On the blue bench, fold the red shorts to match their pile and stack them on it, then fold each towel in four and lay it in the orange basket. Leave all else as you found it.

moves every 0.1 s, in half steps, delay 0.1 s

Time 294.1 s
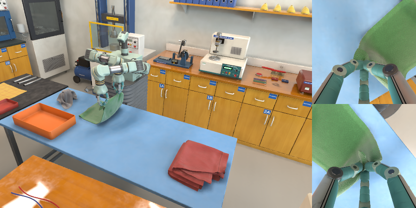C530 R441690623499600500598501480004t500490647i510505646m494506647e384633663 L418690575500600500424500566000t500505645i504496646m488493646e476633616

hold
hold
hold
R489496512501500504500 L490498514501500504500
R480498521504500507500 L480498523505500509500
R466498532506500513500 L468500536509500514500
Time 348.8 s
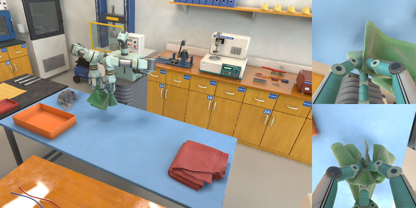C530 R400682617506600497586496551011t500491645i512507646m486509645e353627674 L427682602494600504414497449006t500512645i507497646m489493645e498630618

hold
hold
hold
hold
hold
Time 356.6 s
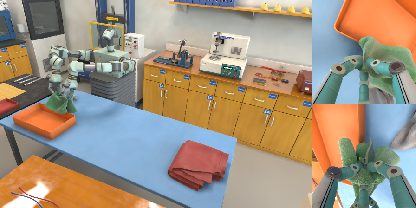C530 R325695610496594466581523553010t500490645i511507645m486507645e302641696 L352696596475594476420466450006t500513645i507497646m489494644e435643630

R476524451477498507500i464479467 L478524451481500513500
R476522451477498507500 L477520455481500513500
R477520455479498507500 L479520456481500513500
R477516457479498507500t500530478 L480516458481502513500
R481516460479500507500 L481518460483502512500
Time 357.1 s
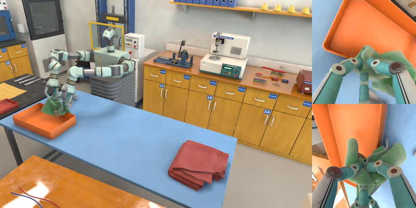C530 R320700599492588453580534550010t500490646i511507645m486507645e301647694 L347700586468588465423454456006t500513645i507497646m489494644e433649629

R481516462479500507500 L481514462483502512500
R481514462482500508500 L482514464483502512500
R480512464482498508500 L482512466483502512500
R482510466482498508500 L483510468482502510500
R484510470481498506500 L486510469484500509500
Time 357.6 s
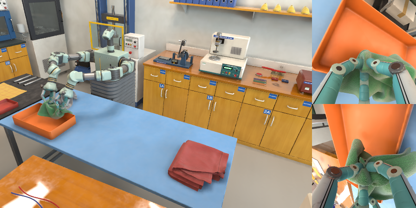C530 R316703591489581442578544546010t500490646i511507645m486507645e302652693 L343704577461581456426444463006t500513645i507497646m489494644e433655628

R484508471483498506500 L486508471486500509500i463520463
R485508473485498505500 L487508473486500509500m533518470
R488506477485500505500 L488506477488502508500
R493502484489500504500 L493502484
L498500492
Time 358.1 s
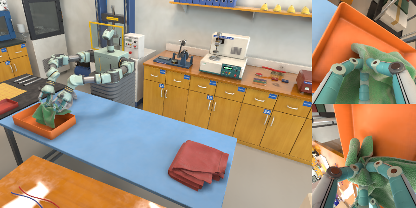C530 R312706584487574434575551542010t500490646i511506645m486507645e302657692 L340706571456574449430436469006t500513645i506498646m489495644e431659628

hold
hold
hold
hold
hold
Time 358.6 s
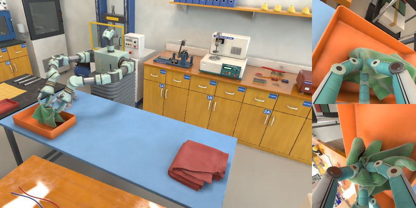C530 R312706583486572432575553540010t500490646i511506645m486507645e302658692 L339706570455572448430435470006t500513645i506498646m489495644e431660628

hold
hold
hold
hold
hold
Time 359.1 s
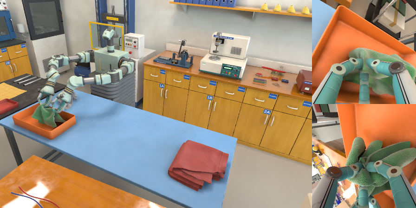C530 R312706583486572432575553540010t500490646i511506645m486507645e302658692 L339706570455572448430435470006t500513645i506498646m489495644e431660628

hold
R503496503 L503496503
R512490504502500499500 L512488504
R525484506 L523482507502498499500
R537478509504500499500 L534476508
R542476512504502499500 L540474512503498497500
R543478515506502498500 L543476515503498497500
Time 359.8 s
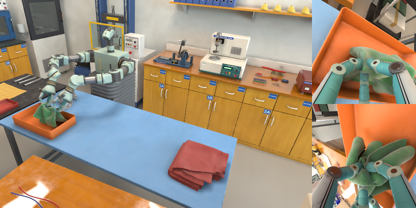C530 R315704584486573433575552541010t500490646i511506645m486507645e303657691 L342704570455573448430435469006t500513645i506498646m489495644e434659627

R544480519506502498500 L544480519505498496500
R545486523508502498500 L545488521507498496500
R545492527508502498500 L544492526507500496500
R546498531508502499500 L544498532506500494500
R546502538508502498500 L544502538506500494500
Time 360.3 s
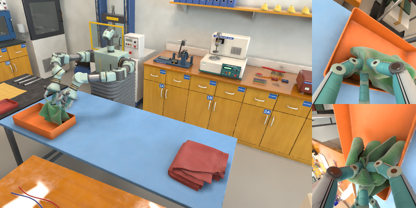C530 R323702587486576437576549542010t500490646i511506645m486507645e305653690 L351702574458576450429438466006t500513645i507498646m489494644e442655626

R547506541510500497500 L545506542508498493500
R545510542510500497500 L545510542508498493500
R543516541508500498500 L545516540
R542524537506502500500 L543524536505498496500
R541532535506502500500 L541532535505498496500
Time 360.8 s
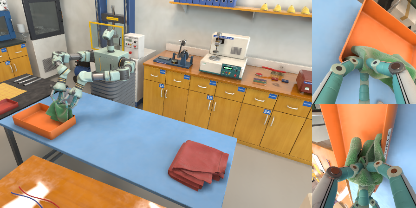C530 R332704594487580441577545545010t500490646i511507645m486507645e306650691 L359704581462580453427443463006t500513645i507497646m489494644e450653626

R542540533506502500500 L540540533
R542542533 L540542533505500496500
R543542534504502499500 L541542535503500495500
R543536536504502499500 L543536536
R547532539 L545532540501498496500
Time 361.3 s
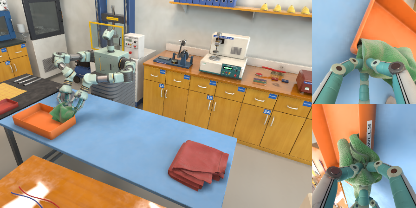C530 R340712600486582444578544545010t500490646i511507645m486507645e307652690 L367712587464582455426446461006t500513645i507497646m489494644e457656626

R547526541504500501500 L547526541501498497500
R550524543 L547524541
R549522541 L548522543
R548520543502502499500e516498491 L550520543501500497500
R547518541502502499500e518496490 L550518543
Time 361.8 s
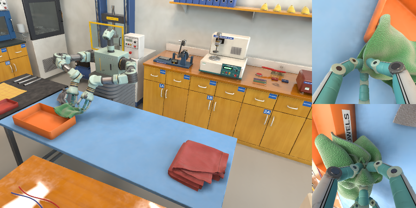C530 R350718608486583446578543546010t500490646i511507645m486507645e308653688 L376718594465582455425447460006t500513645i507497646m489494644e465658626

R547516541e523498486 L547516541503498497500
R549516541503502501500 L547516541
R548516539 L547516539503498497500
R548514539503500501500 L547514539
R548512537502500499500 L546512538
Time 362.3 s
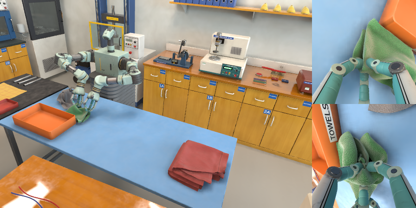C530 R359721615485584447578543545010t500490646i511507645m486507645e312652686 L386722602467584456425449459006t500513645i507497646m489494644e474660628

R545510536502500499500 L546512538501500497500
R543510536504502499500 L543510536
R542508537 L541508535501500496500
R539508536504502499500 L539506536
R538506534504500499500 L536504534503498497500e524496509
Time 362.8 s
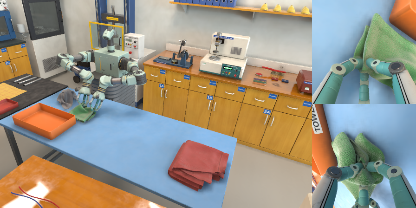C530 R368724622485585449578542546010t500490646i511507645m486507645e317652684 L395724609468584457424450458006t500513645i507497646m489494644e482661630

R536504532504500499500 L536504532
R533502531504500499500 L533502531506500498500
R531502530504500499500 L530502528
R522500522 L522500522503500497500
hold
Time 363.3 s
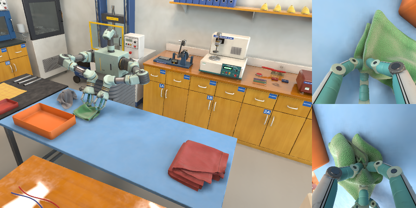C530 R374725628485586451579540547010t500490646i511507645m486507645e321652682 L401725614469586459424452457006t500513645i507497646m489494644e487660632

hold
hold
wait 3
L497498503
hold
hold
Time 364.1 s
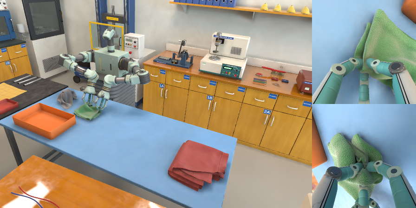C530 R375725629486586452579540547010t500490646i511507645m486507645e322652682 L403726615470586459423453456006t500513645i507497646m489494644e488660632

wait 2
Rt500528480i465480470m533482473
Rt500527481i467481471m532483474
R497498503t500525484i469482475m530484478
Rt500513492i481489488m519490489
R496500506t500496499i499499498m503499499
R496500506t500490501i506503501m497503502
R494500506t500488501i508506501m494505502
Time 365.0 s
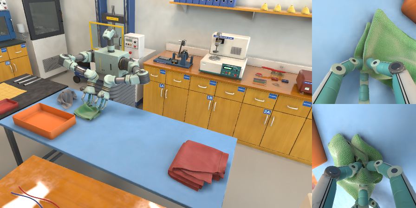C530 R375726629486586451579540547015t500486646i514507646m485507645e321652682 L402726615470586459423453456006t500513645i507497646m489494644e488660632

R493500504t500488500i508507500m493506501
R492500507t500493500i507505500m493505500
R490500508t500498500i503502500m497502500
R486500509t500499500m498501500
R482500510
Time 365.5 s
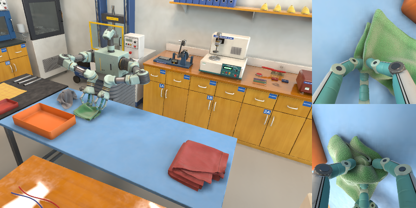C530 R374726629486586452579540547037t500474647i523514646m477513647e320653682 L402726615470586459423453456006t500513645i507497646m489494644e488660632

R479500513i501500500
R477500514t500499500
R475500514t500498500i502501500m499501500
R475500514m499501500
R475500514
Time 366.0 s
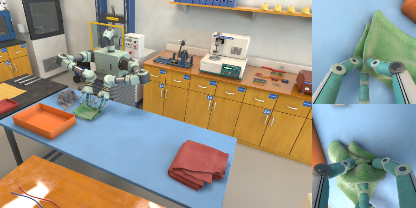C530 R370727631486586451579540547040t500472647i524514647m475514647e317653684 L402726615470586459423453456006t500513645i507497646m489494644e488660632

R477500514m500500499
R477500514t500499500i501500500m500500499
R479500513
R479500513
R479500513i501501500m502499499
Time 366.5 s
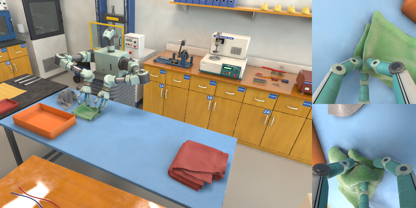C530 R366727633486586451579540547045t500471647i525514647m472516647e312653686 L402726615470586459423453456006t500513645i507497646m489494644e488660632

R478500511t500499500
R478500511m503498499
R482500510m504497499
Rm505497499
Rm506497499
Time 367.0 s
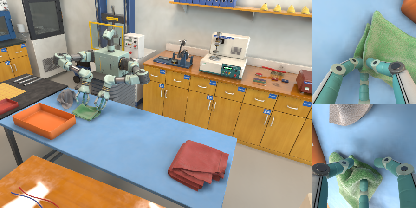C530 R362727635486586451579539547047t500470647i526515647m471516647e309653688 L402726615470586459423453456006t500513645i507497646m489494644e488660632

R497498503m506497499
hold
Rm505498499
Rm505498499
R499492504
R501484508
R502474512t500499500i501500500e499478504
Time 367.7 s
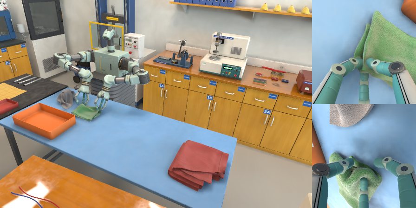C530 R362727636486586451579540547045t500470647i526515647m473515647e308653688 L402726615470586459423453456006t500513645i507497646m489494644e488660632

R502468514m504499499
R502462512i501501500m501500499
R501460510m498501500
R497458505503500497500t500499500i501501500m495502501
R496456501510498491500
